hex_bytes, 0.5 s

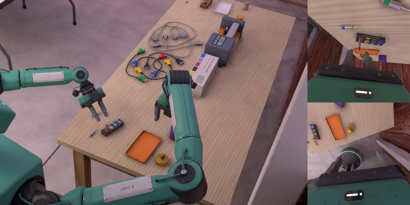R 155 1068 1053, 0 100 0, 84 0 -54, 110. L -120 1308 1314, 51 71 -49, 69 0 72, 36. Camera 1396, 6 67 74, 100 -9 0

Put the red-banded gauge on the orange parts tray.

8017FF80080080080000086580295A800800800ABD
